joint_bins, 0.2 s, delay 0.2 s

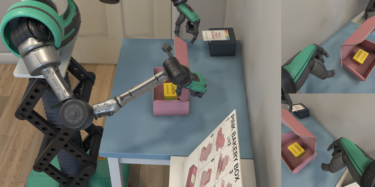R joints 38 41 -28 95 69 -77 8, 515 -181 1029, -22 26 -94, 89 44 -9, 32, tips 15 15 125, 15 80 125, 7 43 74, -10 40 66, -22 39 59. L joints 34 36 -25 101 60 -78 17, 504 144 1028, -20 -29 -93, -93 36 9, 32, tips 15 -14 125, 16 -79 125, 6 -43 74, -10 -40 66, -22 -39 60. Torso joints 369. Base. Camera 494 -1341 2080, -9 73 -67, 100 8 -5

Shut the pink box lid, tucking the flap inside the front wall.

146 113 114 106 128 113 97 86 128 128 128 128 128 128 128 128 128 128 128 128 128 128 128 149 114 114 102 132 114 96 85 128 128 128 128 128 128 128 128 128 128 128 128 128 128 128 128 128 128 128
